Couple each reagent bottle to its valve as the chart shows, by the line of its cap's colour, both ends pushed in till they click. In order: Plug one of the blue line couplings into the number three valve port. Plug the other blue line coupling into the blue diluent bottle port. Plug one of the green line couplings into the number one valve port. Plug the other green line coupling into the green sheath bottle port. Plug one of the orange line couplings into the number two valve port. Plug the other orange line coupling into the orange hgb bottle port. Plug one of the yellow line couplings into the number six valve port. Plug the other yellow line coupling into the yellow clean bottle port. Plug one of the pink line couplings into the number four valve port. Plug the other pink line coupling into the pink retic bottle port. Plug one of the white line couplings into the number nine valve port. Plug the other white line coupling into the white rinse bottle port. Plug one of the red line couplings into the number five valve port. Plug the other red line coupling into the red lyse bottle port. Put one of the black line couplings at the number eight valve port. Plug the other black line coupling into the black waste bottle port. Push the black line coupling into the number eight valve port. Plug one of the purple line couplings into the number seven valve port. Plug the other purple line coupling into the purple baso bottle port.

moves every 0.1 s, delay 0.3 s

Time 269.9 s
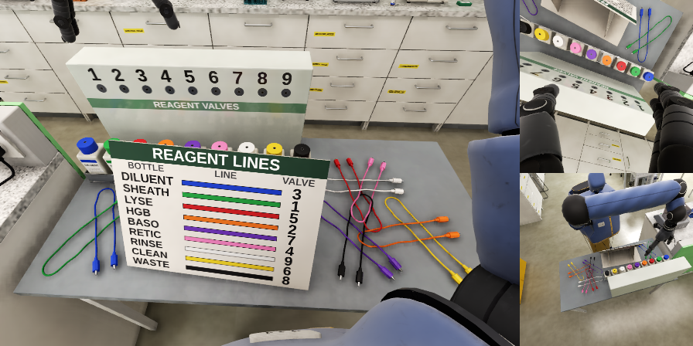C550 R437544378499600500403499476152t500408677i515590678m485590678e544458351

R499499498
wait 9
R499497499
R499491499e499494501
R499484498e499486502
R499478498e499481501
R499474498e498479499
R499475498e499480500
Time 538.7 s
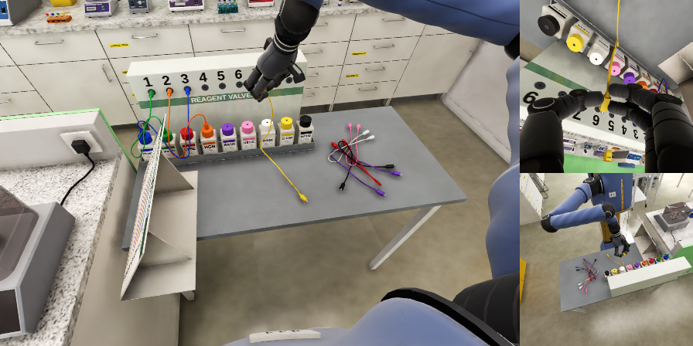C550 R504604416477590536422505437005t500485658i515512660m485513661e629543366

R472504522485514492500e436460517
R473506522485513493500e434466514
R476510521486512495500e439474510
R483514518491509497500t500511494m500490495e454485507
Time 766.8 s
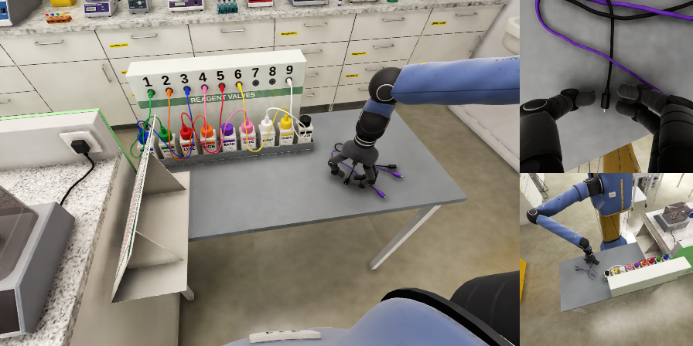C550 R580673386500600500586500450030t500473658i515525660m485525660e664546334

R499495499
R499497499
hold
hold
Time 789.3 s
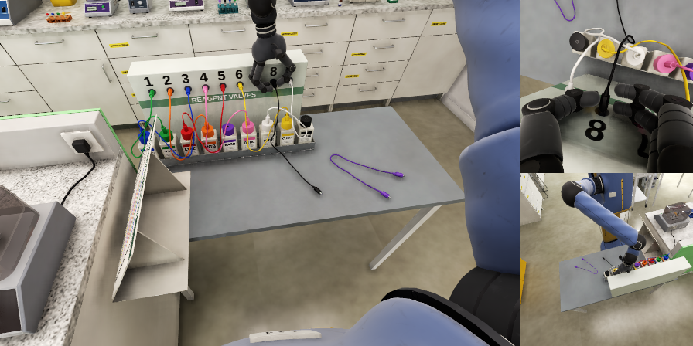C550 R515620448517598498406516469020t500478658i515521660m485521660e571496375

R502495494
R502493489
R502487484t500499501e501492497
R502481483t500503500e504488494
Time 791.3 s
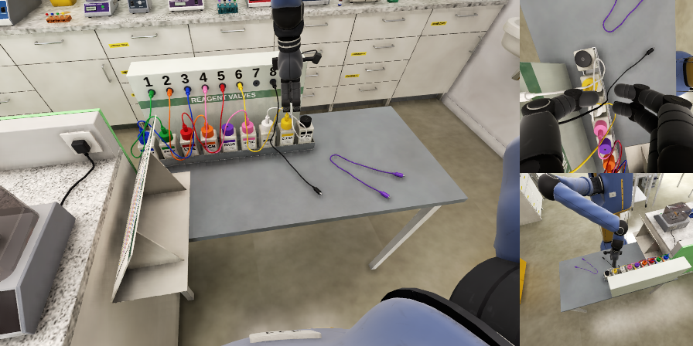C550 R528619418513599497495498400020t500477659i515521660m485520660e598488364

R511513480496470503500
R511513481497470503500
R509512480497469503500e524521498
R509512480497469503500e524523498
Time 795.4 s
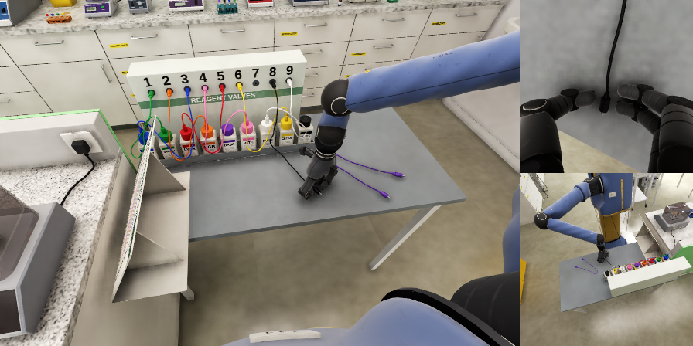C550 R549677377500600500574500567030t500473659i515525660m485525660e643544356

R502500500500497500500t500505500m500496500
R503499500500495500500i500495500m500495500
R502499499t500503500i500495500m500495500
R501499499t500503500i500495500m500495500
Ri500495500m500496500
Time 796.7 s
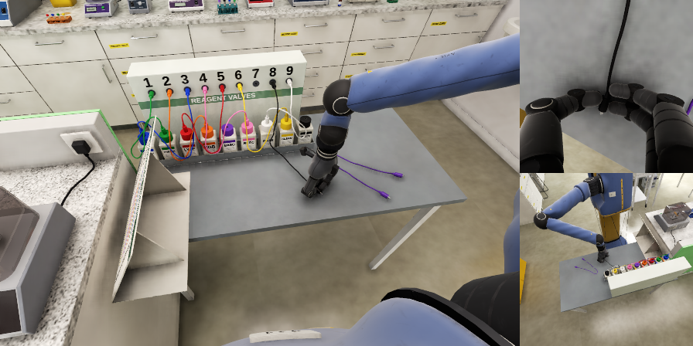C550 R550677378499600500570501571008t500482659i515513660m485513660e644544355

Rt500513493i500491495m500490495
hold
Rm500490495
Ri500490495
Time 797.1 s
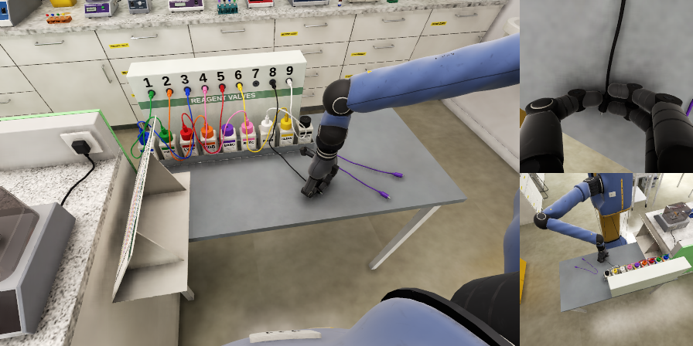C550 R550677378499600500570501571006t500483658i515511660m485513660e644544355

hold
R499497499
R499495499
R500492499
R500489499
R499488499
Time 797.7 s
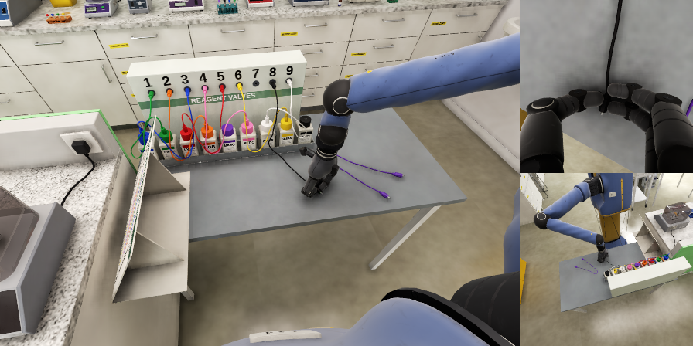C550 R550677378499600500570501571005t500484658i515511660m485513660e644544355

R499488499
R499491499
R499494499
hold
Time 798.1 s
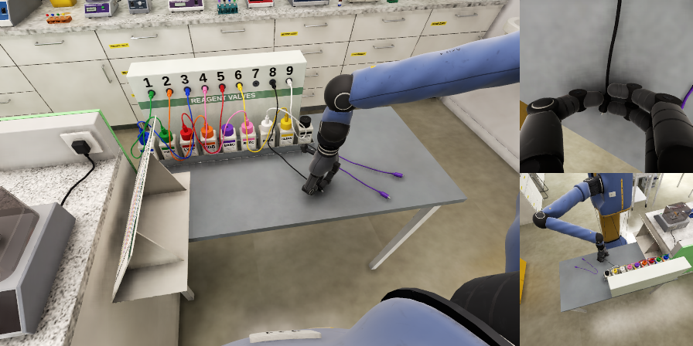C550 R550673378499600500570501571005t500484658i515511660m485513660e645542353

hold
hold
R499496498
R499492499
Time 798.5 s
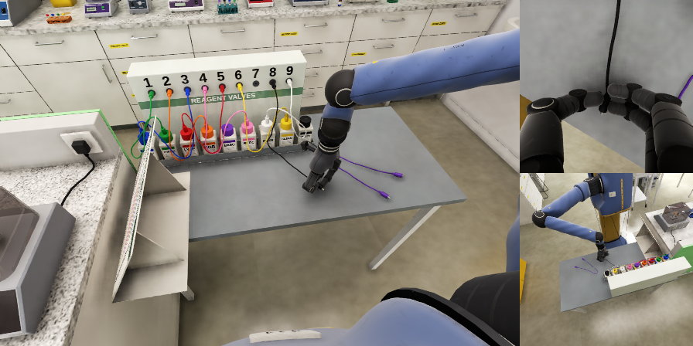C550 R550671378499600500570501571005t500484658i515511660m485513660e645541353

R500485500500501500500
R500479501500504500500
R502473503499511500500
R503468506498518500500e507487492
R505465510497524500500e507486491
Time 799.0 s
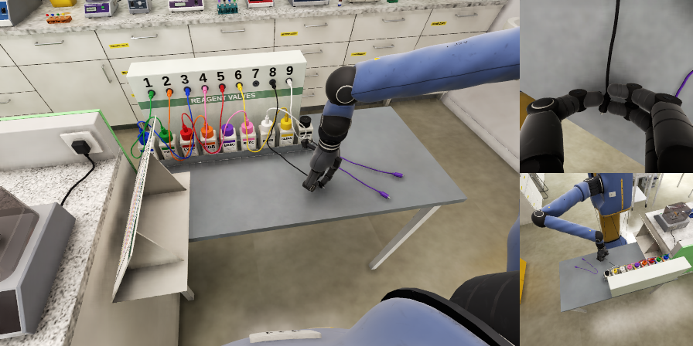C550 R550668378499600500571501571005t500484658i515511660m485513660e646540352

R505464512497529501500e509490489
R506464512497531502500e513492486
R506463512497532502500
R507463512497532502500
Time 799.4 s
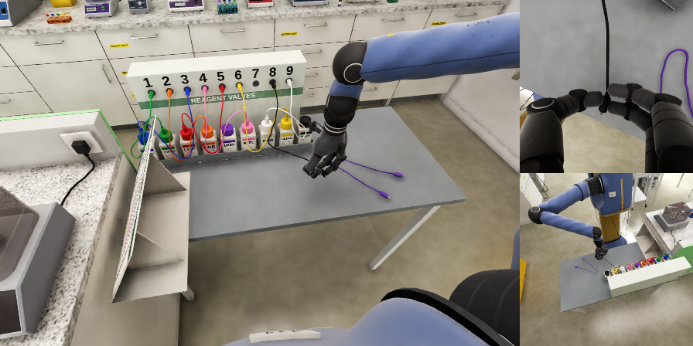C550 R552654381498600498587503550005t500484658i515511660m485513660e649534349

R506464512498532503500
R506465511498532503500
R505468511498531502500e511492487
R504475511498531502500e504484490
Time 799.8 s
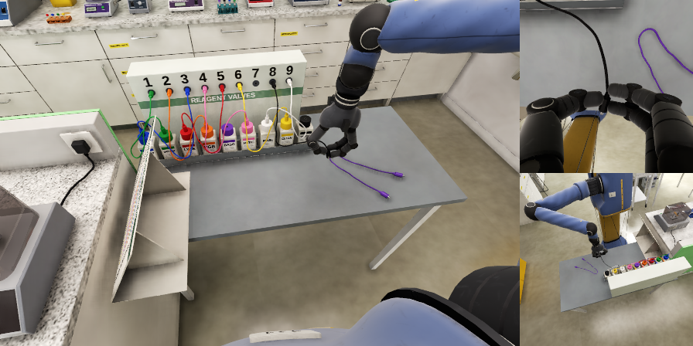C550 R555639387492600495600508503005t500484658i515511660m485513660e654530343

R503481510497531501500e504487492
R502488509496531501500e502496496
R501495510496531500500
R501497509496531501500
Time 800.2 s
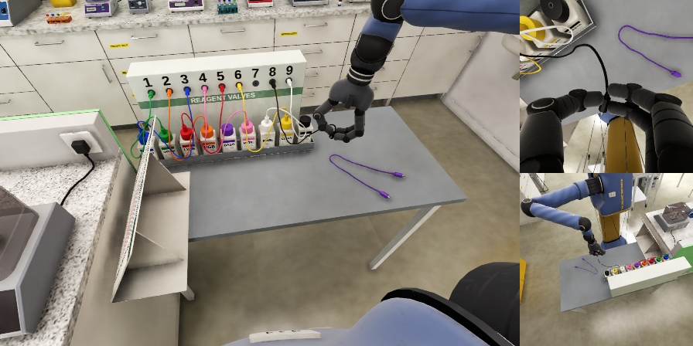C550 R557624393486599498586511449005t500484658i515511660m485513660e659525336

R501497509496531502500
R501498508496531502500
R501498508496532502500e505505496
R501497508497532503500e507505493
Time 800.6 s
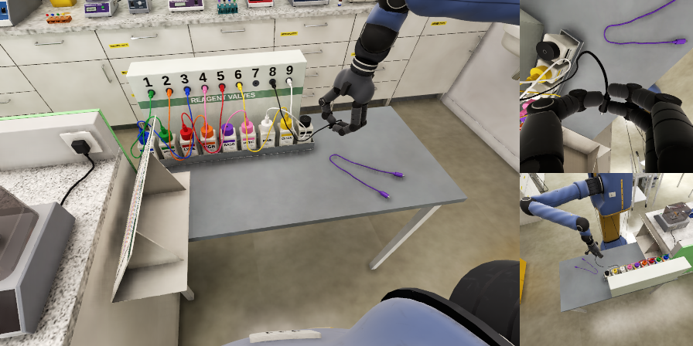C550 R558622397483599499552508415005t500484658i515511660m485513660e660526336

R500497508497531503500e507507494
R499498508496531502500e502505499
R498498508494531501500e498503503
R497498508492530501500e495502506
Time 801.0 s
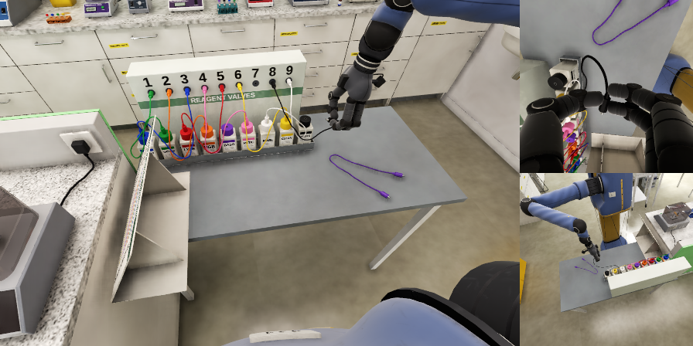C550 R559622402479598502505503400005t500484658i515511660m485513660e661528334

R497498508491530501500e494501507
R497498508490530502500e496504506
R497499507490529503500e498506504
R497499507491529504500e500506501
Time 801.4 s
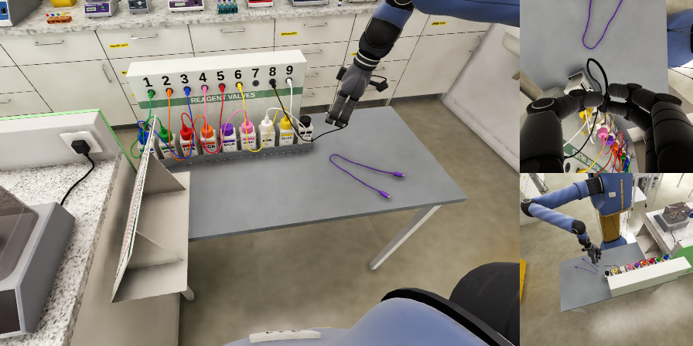C550 R559622405478598502464494407005t500484658i515511660m485513660e660528336

R497498507491530505500e503508498
R497498506491529505500e504509497
R497499506491527504500e502508499
R497499506489525503500e500507502
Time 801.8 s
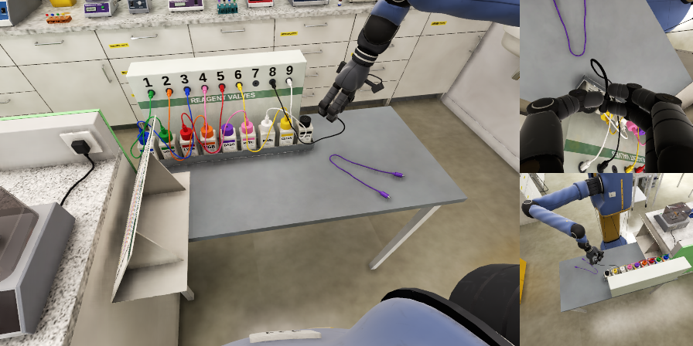C550 R557622410473596497424477440005t500484658i515511660m485512660e659530337

R496499505487524503500e498505504
R496499506487523502500
R497500505486521503500
R498500504486521505500
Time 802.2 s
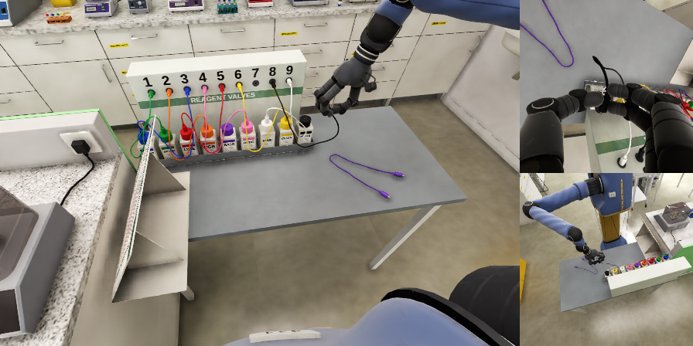C550 R556622413466594495409466475005t500484658i515511660m485512660e659532337

R498500504486521506500
R498500504487521507500
R498500504488521509500
R498500503490520511500
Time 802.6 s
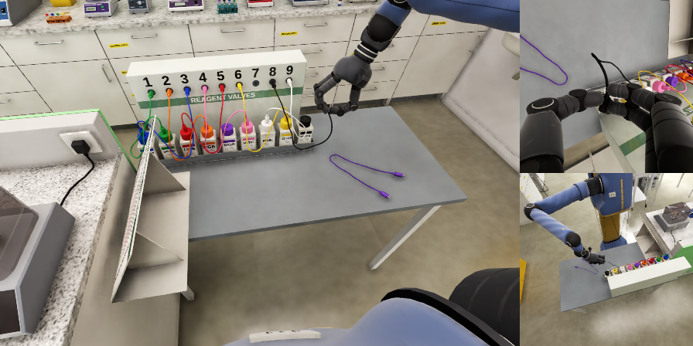C550 R555622415458590488409460515005t500484658i515511660m485512660e658535339

R498500503491520512500
R498500503492521513500
R498500503493520513500
R498501503495520514500
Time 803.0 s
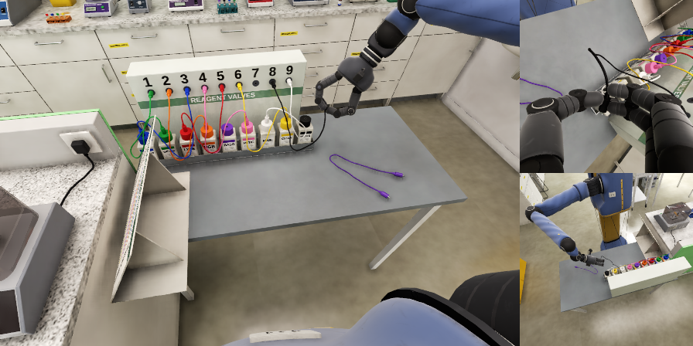C550 R554623417443581487426456550005t500484658i515511660m485512660e663542335

R497500503496520514500
R497499502495520514500
R496499503494521513500
R495498504493521513500
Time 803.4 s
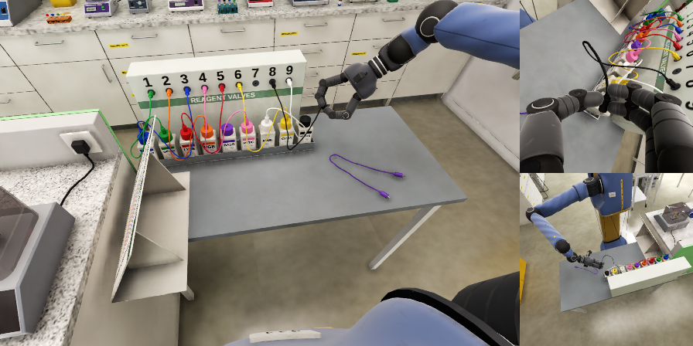C550 R553623420427568499454452574005t500484658i515511660m485512660e671550324

R494498505493521514500
R493499505493522515500
R493499504494522515500
R493498504495523516500
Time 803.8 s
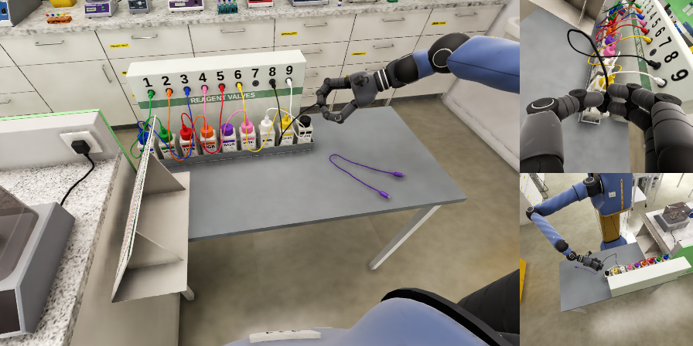C550 R551623423418554517488455589005t500484658i515511660m485512660e678555312

R493498504497523517500
R492499504499523518500
R492500504501523518500
R491503505503520517500e495511510
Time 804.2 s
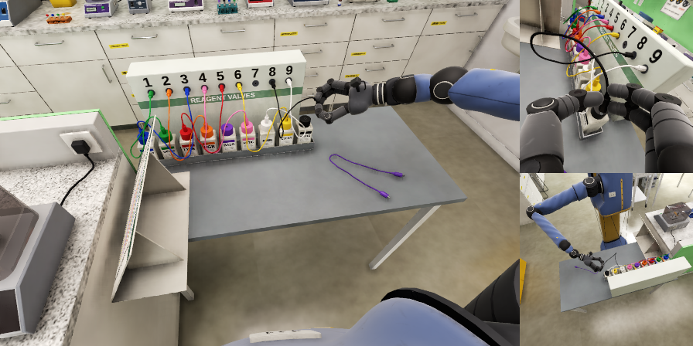C550 R549623427417539540527466590005t500484658i515511660m485512660e681558305

R490507506505515515500
R490510507507509512500
R491514506507504509500
R493510504506501507500
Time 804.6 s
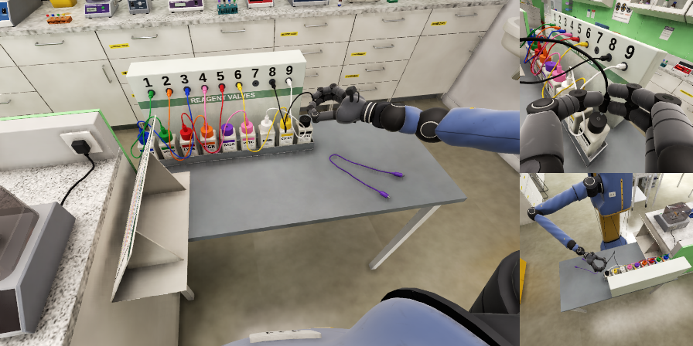C550 R546623430426519565562479576005t500484658i515511660m485512660e681562305

R495505502504500504500
R497502499
hold
R499498498501501500500
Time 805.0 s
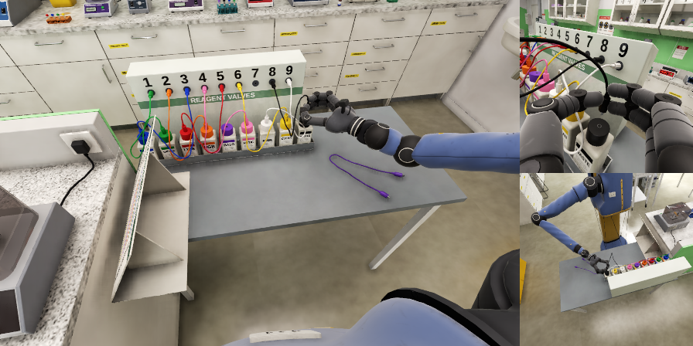C550 R543628434430503571570482569005t500484658i515511660m485512660e676570313

R499498499
hold
hold
hold
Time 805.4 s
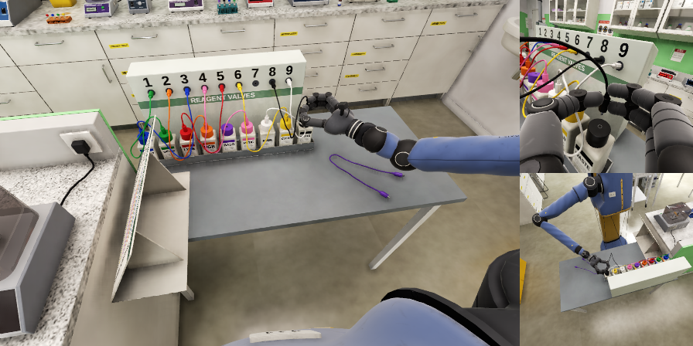C550 R542629434430501572570482569005t500484658i515511660m485512660e675571314

R500501498t500514492i500489494m500488494
R501504498501500500500t500516490i500487492m500486492
R502508497502500500500t500517490i500486492m500485492
R503510496502500501500
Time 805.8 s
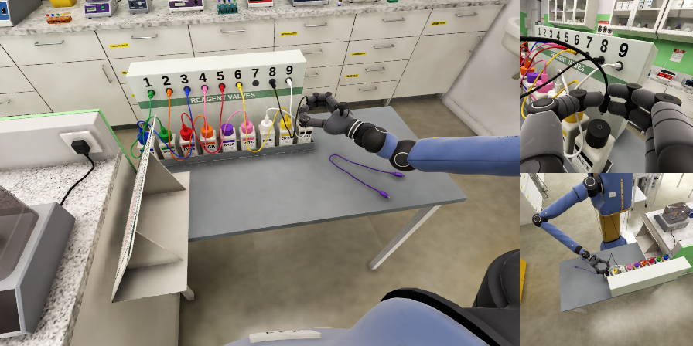C550 R542629434430500572571482569005t500484658i515511660m485512660e675571314

R503508497502500501500
R501506497
R500503498501500500500
R499502499
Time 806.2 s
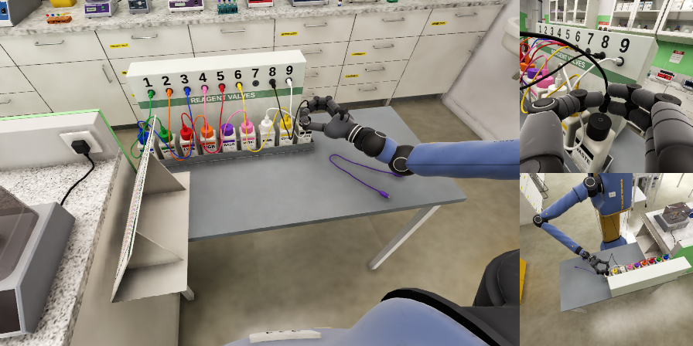C550 R544632433430499572571481568004t500485658i515510660m485512660e675573315

R498501500
R497501501
hold
R498500500
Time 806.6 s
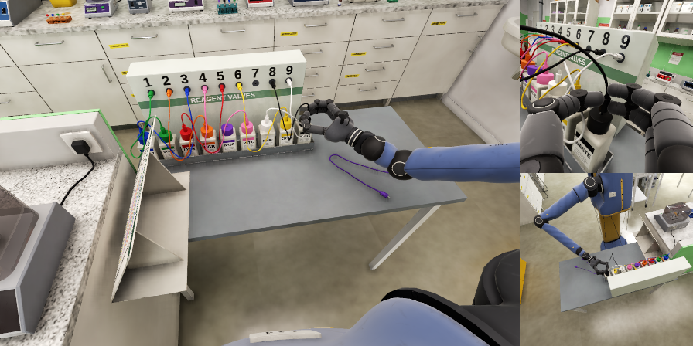C550 R544635433430497572570480568004t500485658i515510660m485512660e674575316

R497500501t500514492i500488493m500487493
Rt500512493i500490494m500488494
Rt500513492i500488493m500487493
R499500499t500515491i500487493m500486493
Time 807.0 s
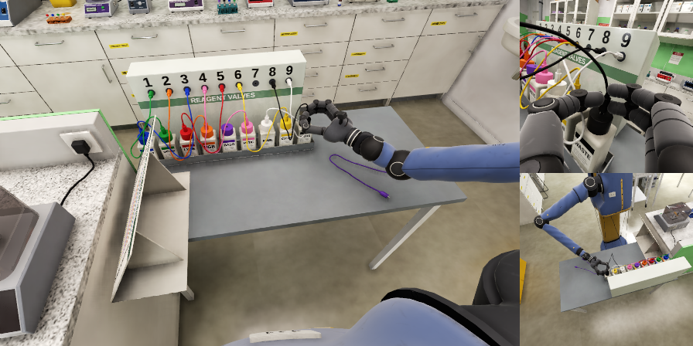C550 R543636434430497572571480568003t500485658i515510660m485512660e673575317

R500501498t500517490i500485492m500484492
R500502497
R500503497
R500504498t500517489m500484491
